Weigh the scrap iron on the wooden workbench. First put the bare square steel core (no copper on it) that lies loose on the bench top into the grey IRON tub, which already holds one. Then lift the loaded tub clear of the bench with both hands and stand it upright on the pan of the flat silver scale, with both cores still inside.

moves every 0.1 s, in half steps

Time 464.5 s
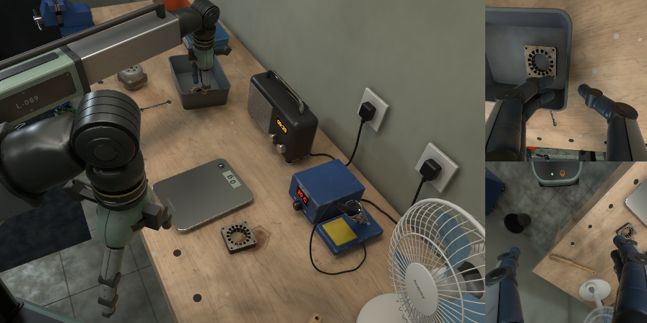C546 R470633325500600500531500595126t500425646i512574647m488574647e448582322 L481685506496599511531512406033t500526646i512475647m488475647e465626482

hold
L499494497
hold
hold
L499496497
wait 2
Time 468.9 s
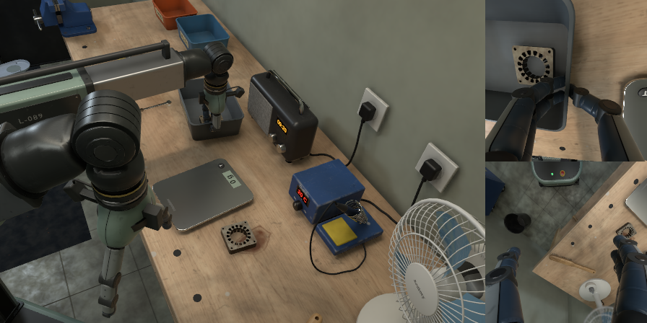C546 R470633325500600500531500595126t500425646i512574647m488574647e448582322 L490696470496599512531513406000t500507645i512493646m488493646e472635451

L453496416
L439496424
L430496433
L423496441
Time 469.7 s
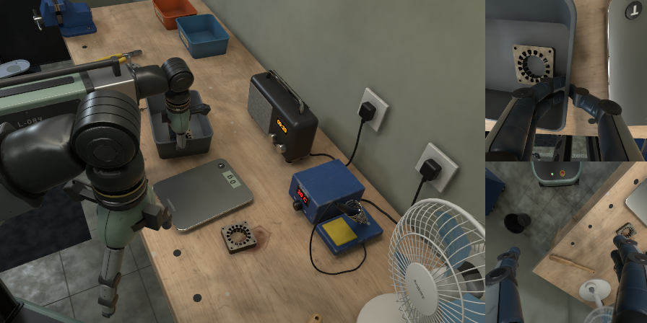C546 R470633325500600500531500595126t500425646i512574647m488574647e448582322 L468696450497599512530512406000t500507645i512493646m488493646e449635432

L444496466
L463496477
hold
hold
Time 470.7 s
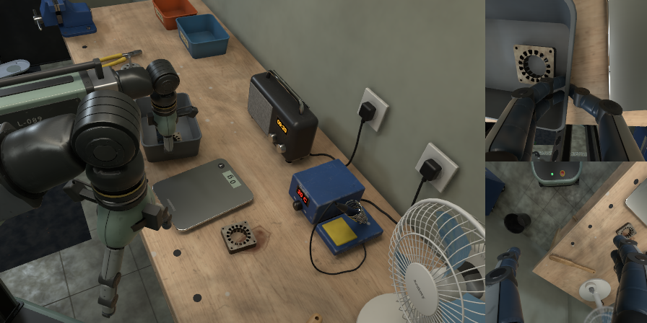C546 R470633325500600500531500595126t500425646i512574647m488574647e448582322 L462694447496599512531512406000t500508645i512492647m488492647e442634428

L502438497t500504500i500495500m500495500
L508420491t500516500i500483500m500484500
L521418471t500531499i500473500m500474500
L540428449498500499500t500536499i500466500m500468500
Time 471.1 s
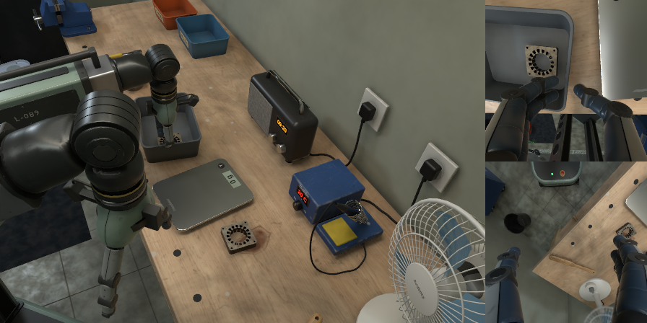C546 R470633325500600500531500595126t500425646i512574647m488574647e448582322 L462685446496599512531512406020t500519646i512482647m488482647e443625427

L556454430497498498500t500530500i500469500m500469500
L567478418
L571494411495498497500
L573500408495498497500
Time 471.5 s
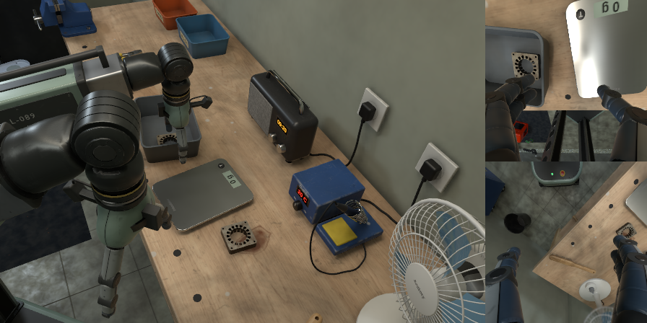C546 R470633325500600500531500595126t500425646i512574647m488574647e448582322 L473678433497599510532510406090t500554646i512448647m488448647e451621418

L573502408493496496500
L573504408494496494500
L576504407494496494500
L576504407494496494500
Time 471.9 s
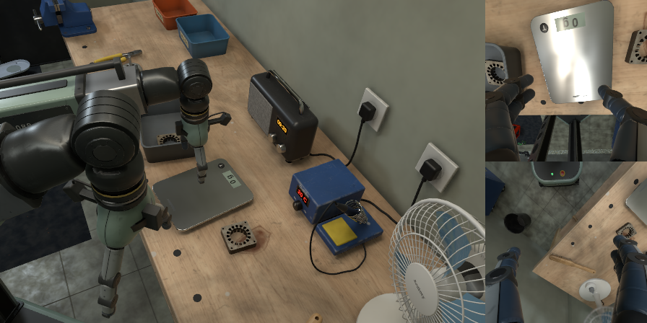C546 R470633325500600500531500595126t500425646i512574647m488574647e448582322 L484679418499600507534507406091t500555646i512447647m488447647e461621409

L576504407494496494500
L573506408493496496500
L573510408493498496500
L572516410493498496500
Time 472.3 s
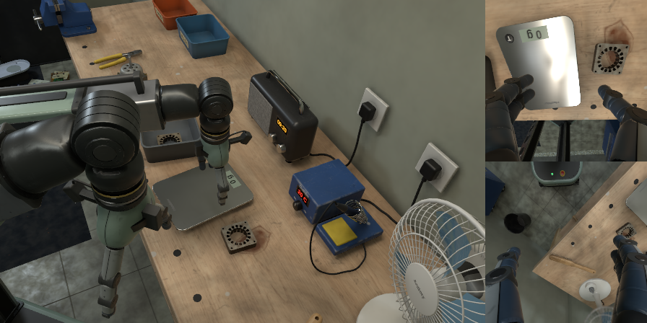C546 R470633325500600500531500595126t500425646i512574647m488574647e448582322 L495680405501600504536504407091t500555646i512447647m488447647e471622398

L570528413
L565542417496498495500
L555556432
L541566447
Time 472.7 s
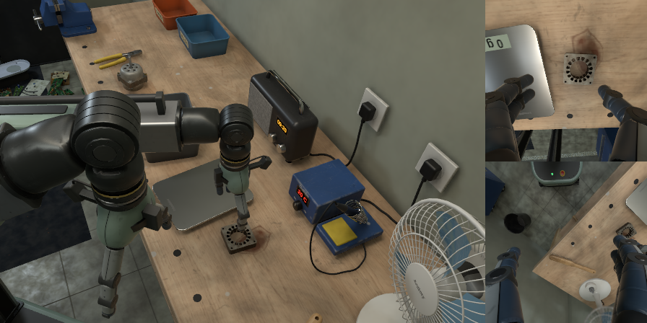C546 R470633325500600500531500595126t500425646i512574647m488574647e448582322 L507686390503600502537500407091t500555646i512447647m488447647e481627389

L526566466
L514556480500500500500
L505538491
hold
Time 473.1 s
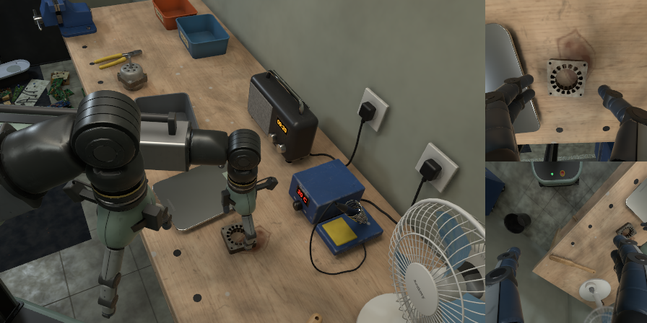C546 R470633325500600500531500595126t500425646i512574647m488574647e448582322 L511696386503600501537500407091t500555646i512447647m488447647e484635385

hold
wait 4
L500498500
L500500500
hold
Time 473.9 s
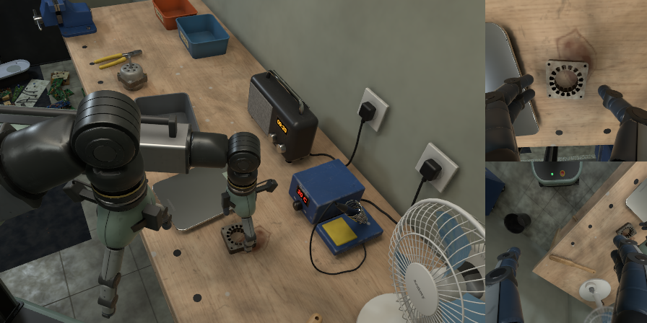C546 R470633325500600500531500595126t500425646i512574647m488574647e448582322 L511697386503600501537500407091t500555646i512447647m488447647e484636385

hold
hold
L499516502
L499534502t500491500i500505500m500505500
L499542502t500485500i500512500m500511500
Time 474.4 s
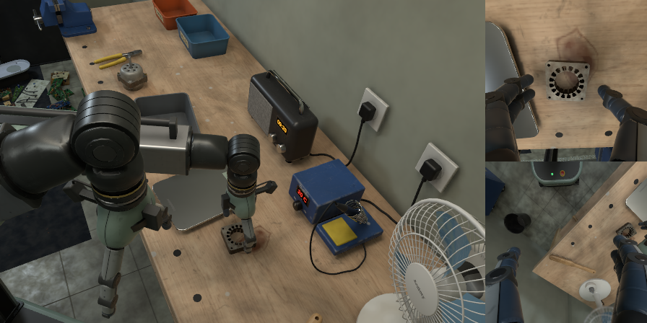C546 R470633325500600500531500595126t500425646i512574647m488574647e448582322 L511699386503600501537500407089t500553646i512447647m488447647e484638386

L500538500t500488500m500511500
L500526500i500512500m500511500
Lt500509500i500511500m500512500
Lt500501500i500504500m500504500
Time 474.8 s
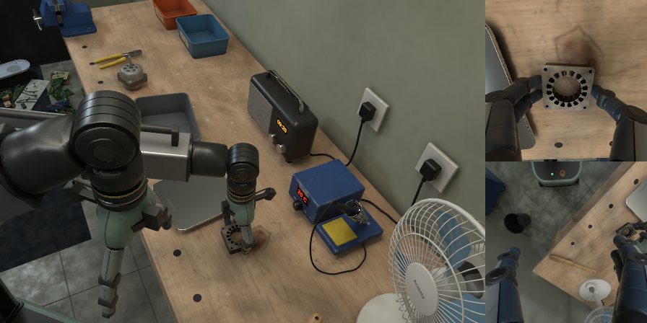C546 R470633325500600500531500595126t500425646i512574647m488574647e448582322 L511704386503600501537500407066t500543646i512460647m488460647e484642386

Lt500485498i500512498m500511498
Lt500468494i500520496m500520496
L499498497t500469493i500522495m500522495
Lt500463490i500530492m500529492
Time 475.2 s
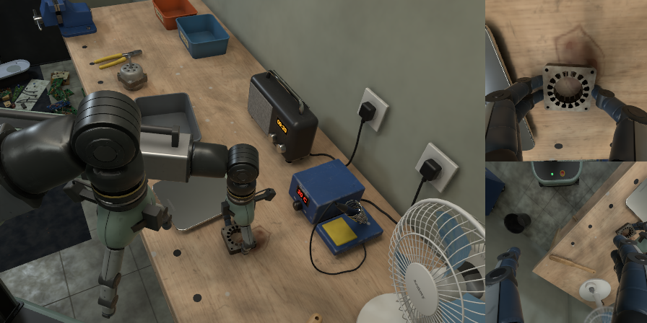C546 R470633325500600500531500595126t500425646i512574647m488574647e448582322 L511705386503600501537500407062t500543645i512464646m488464646e484642386

Lm500530492
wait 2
R497504517501498498500t500511500i500488500m500488500 L500472500
R496510535501496498500t500512500 L498446503
R496518560504494498500t500511499i500490499m500490499 L487420523500496500500
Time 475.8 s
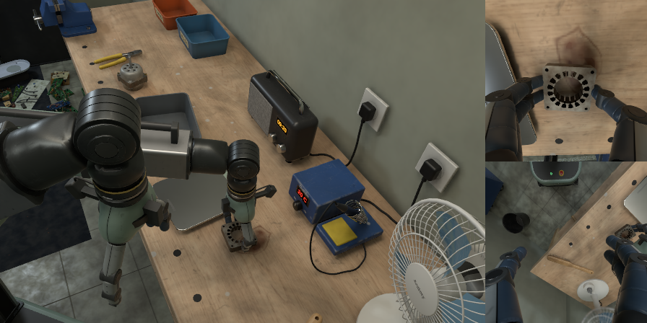C546 R470634328501600500530499595109t500436646i512562647m488562647e447583323 L511701387503600501537500407061t500543645i512464646m488464646e484640386

R493522577504490498500t500507499i500490499m500490499 L472408546500492500500
R493526590505488496500t500506500i500489500m500489500 L455422576500486500500
R491528601506484494500t500506500i500488500m500488500 L440442597500482500500
R491532605507482492500t500506500i500488500m500488500 L432460611500476500500
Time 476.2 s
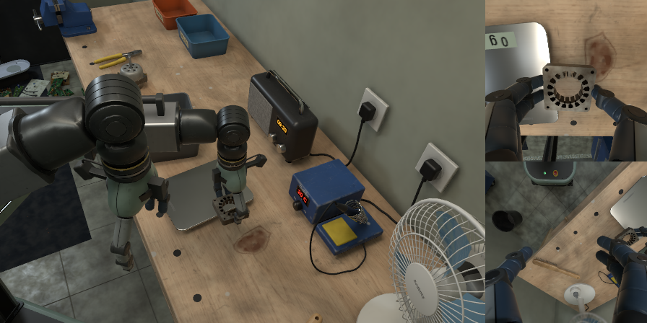C546 R470638343503600503523496597088t500444646i512549647m488549647e446586333 L504689399503600501544500410061t500543645i512464646m488464646e478630394

R493532606509480492500t500507500i500489500m500489500 L429470618500472500500
R491532605509480492500t500508500i500495500m500495500 L428474620500470500500
R491532605509478492500t500509500i500496500m500496500 L428476620500468500500
R491534605510478490500t500509500 L428476620502466501500
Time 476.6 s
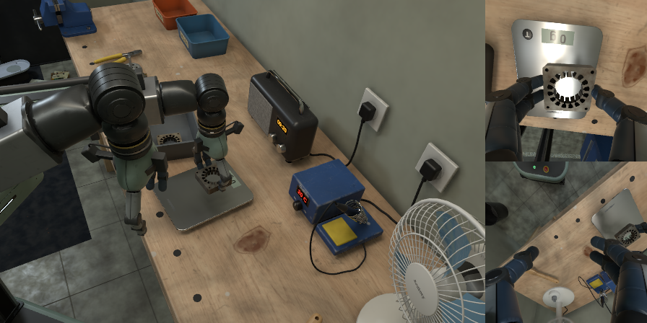C546 R469644360507599508511491599071t500453646i512542647m488542647e443591345 L493686418503600501558499419061t500543645i512464646m488464646e467627409

R493534606510478490500t500505500i500493500m500493500 L429474621502464501500
R493532606510478490500t500501500i500499500m500499500 L429474621502464501500
R493532606510476490500t500507499i500495499m500495499 L428476620500464500500
R491532605509476492500t500502500i500502500m500502500 L428478620500464500500
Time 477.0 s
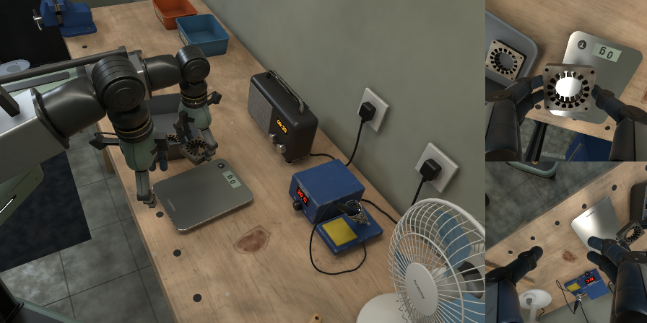C546 R468649378511598514498486599060t500460645i512537646m488537646e440596357 L481682438503600502573499432061t500543645i512464646m488464646e458624425

R491532605509478492500 L428480620502464501500
R491532605509478492500 L428480620502466501500
R491532605509480492500 L427482622502468501500
R491532605509480492500 L427486622502470501500
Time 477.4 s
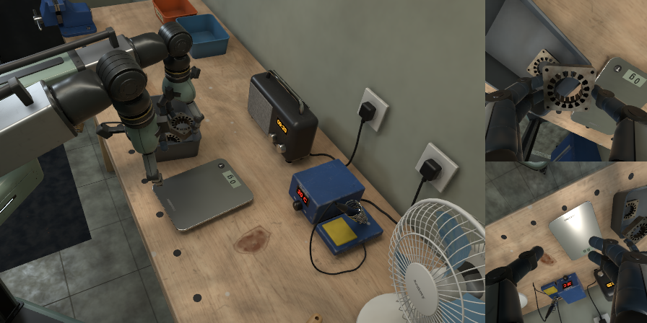C546 R467655395513597520486482597064t500459646i512540647m488540647e438601368 L470680458502600503585500447061t500543645i512464646m488464646e449622440

R492532603508482493500 L428490620502472501500
R493530597508484493500 L431496617502478501500
R494528588506488494500 L435502610500482500500
R495522573505490496500 L445510589
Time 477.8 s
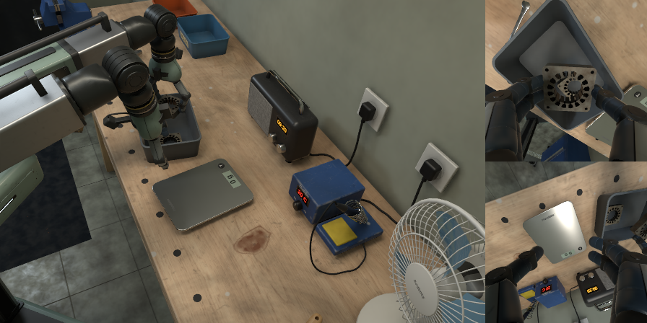C546 R466660411515596524477479595064t500459646i512540647m488540647e437606380 L459680477502600503591500458061t500543645i512464646m488464646e441622456

R496516555 L458516566
R496510535504496498500 L475514536
R498504515
L495500504
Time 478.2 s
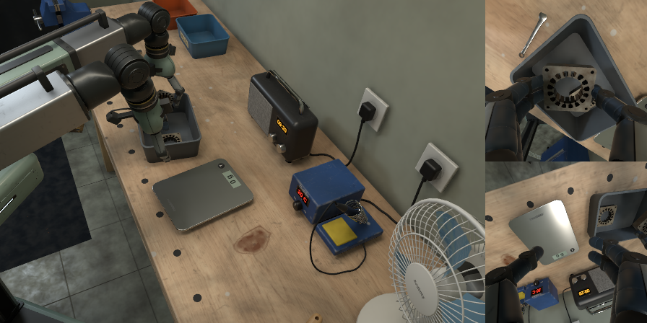C546 R465662417515595526474478594064t500459646i512540647m488540647e437608386 L455683484502600502591499459061t500543645i512464646m488464646e437624464

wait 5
R500496496
L502494497
R500496496
R500496496
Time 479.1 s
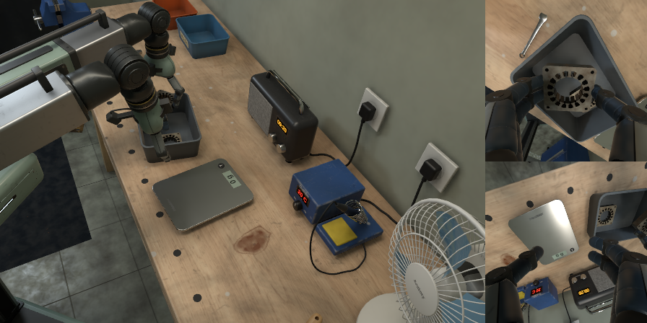C546 R466662417515595526474478594064t500459646i512540647m488540647e437608385 L455683484502600503591500459061t500543645i512464646m488464646e437624464

hold
L499496497
hold
Rt500511500i500489500m500489500 L499508497
Rt500508499i500494499m500494499 L499528497
Rt500503500i500497500m500497500 L499554497
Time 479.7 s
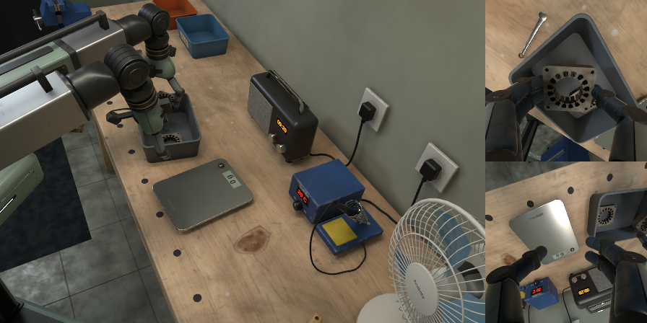C546 R466662417515595526474478594051t500466646i512534646m488534646e437608385 L455685484502600503591500459061t500543645i512464646m488464646e437625464

Rt500503500i500498500m500498500 L499576497
Rt500516496i500488498m500488498 L499584497
Rt500504500i500496500m500496500 L499580497
Rt500510498i500492499m500492499 L499562497
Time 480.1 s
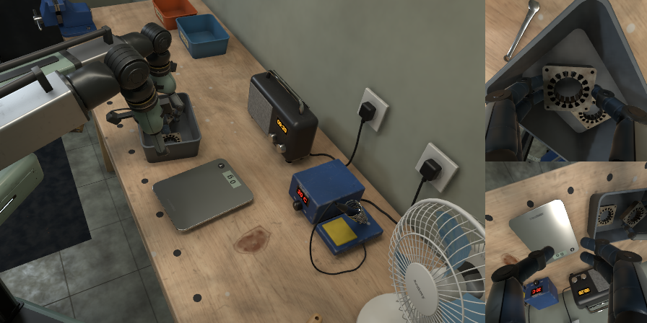C546 R466662417515595526474478594036t500475644i512528646m488528646e437608385 L455696484501600503591500459061t500543645i512464646m488464646e437636464

Rt500494502i500502501m500502501 L499542497
Rt500495501 L501524498
hold
hold
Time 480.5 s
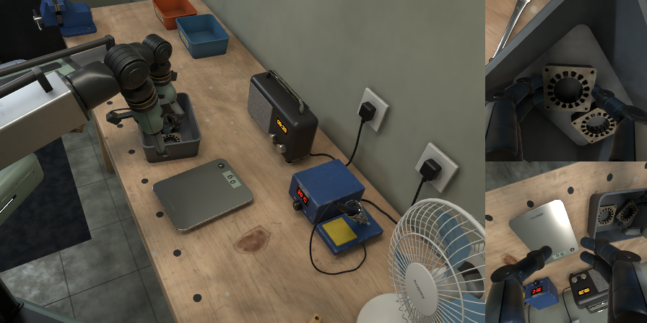C546 R466662417515595526474478594040t500471645i512528646m488528646e437608385 L455704484501600503591500459061t500543645i512464646m488464646e437641464

Ri500501500
Rm500501500
hold
R500498500t500504500i500496500m500496500 L498498499t500472494i500523495m500522495
R500504509t500508498i500494499m500494499 L498494499t500490499i500508499m500508499
R499510522500498500500t500503500i500497500m500497500 L498486499t500501500i500499500m500499500
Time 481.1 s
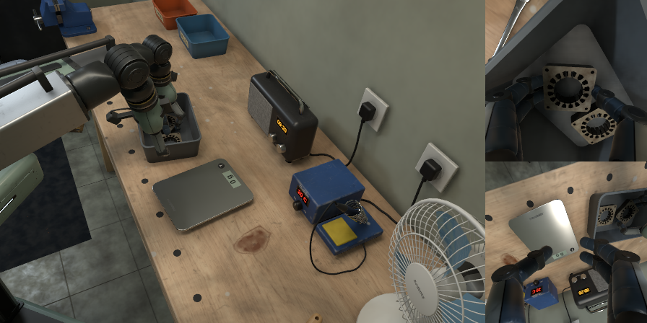C546 R466662417515595526474478594038t500472645i512527646m488527646e437608386 L455704484502600503591500459062t500543645i512464646m488464646e437641464

R497520537t500509498i500493499m500493499 L499470497t500503500i500497500m500497500
R497526549501496498500t500499501i500500501m500500501 L499450497t500504500i500495500m500495500
R497532558503496499500 L499424497500504500500t500507500i500489500m500489500
R498538565504494498500 L500404500498512499500t500494500i500506500m500506500
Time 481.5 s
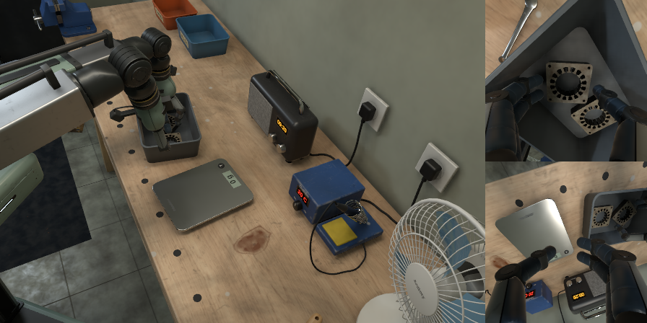C546 R465666425515595527473478594030t500476645i512523647m488523647e437612392 L455698484502600503591500459073t500548645i512458647m488458647e437636463

R497542570504494498500t500498501 L499398506497534498500t500487500i500512500m500512500
R497548570504494498500i500501500m500501500 L496406516493556496500i500512500m500512500
R499550566504494498500 L491434532490572497500t500488500i500512500m500512500
R499552564 L488462546489580496500t500488500i500505500m500505500
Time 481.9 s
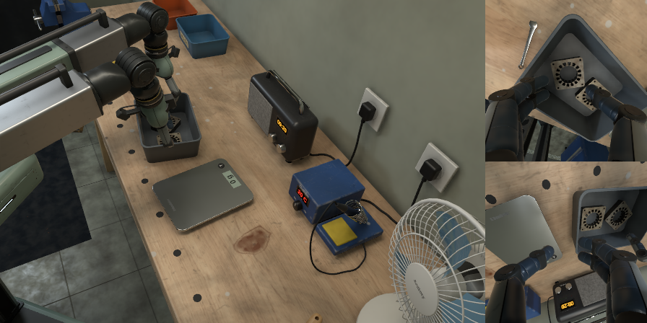C546 R465673436516594529469477592033t500474646i512525647m488525647e438618401 L454683486503600499578497438048t500535646i512470647m488470647e436624468

R502550554501496498500 L485490558489584496500t500495500i500505500m500505500
R502546545 L484508565490582494500t500495500
R502540533 L482516564490572494500t500495499i500506499m500506499
R503532523 L484518557491558495500t500499500i500501500m500501500
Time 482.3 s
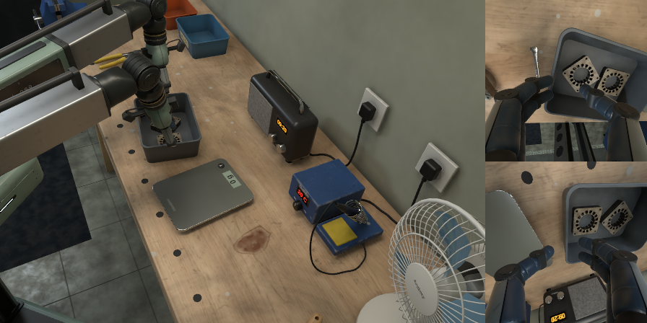C546 R465681444516594529468477592033t500474646i512525647m488525647e438625409 L452683496504600491543490410035t500527645i512475647m488475647e435624481

R502520513 L489512540495538497500t500499500
hold
R500502500
hold
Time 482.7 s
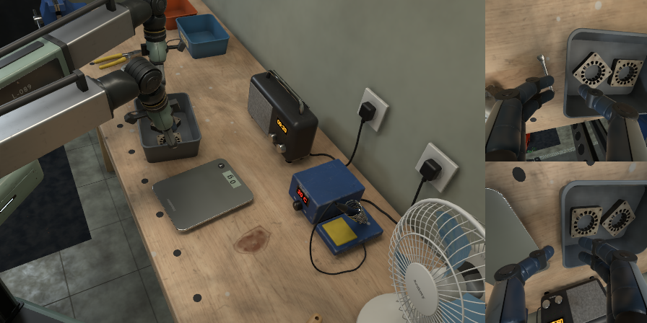C546 R466684446516594529467477592033t500474646i512525647m488525647e439628410 L451685501504599488528487405034t500526645i512475647m488475647e434626487

hold
R501498498
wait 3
R501498498
hold
hold
R500512500t500506500i500494500m500494500 L500512496t500495500i500505500m500505500
R501528503 L501526494
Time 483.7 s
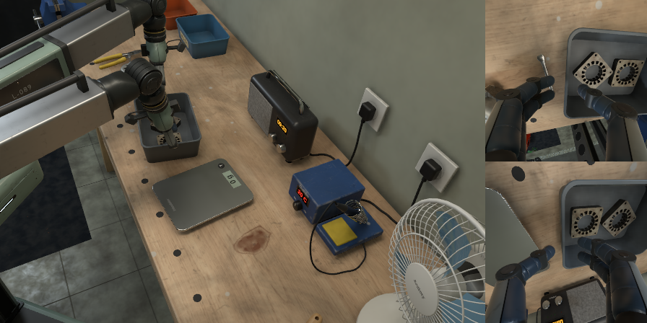C546 R466685446516594529467477592028t500477646i512522647m488522647e439628410 L451686501504599488528488405029t500523645i512477647m488477647e434626487

R500544504t500506500i500494500m500494500 L502542492t500495500i500505500m500505500
R499552506t500506500i500494500m500494500 L502548492t500495500i500505500m500505500
R498550503t500506500i500494500m500494500 L501544494t500495500i500505500m500505500
R498540503t500506500i500494500m500494500 L501536494t500495500i500505500m500505500
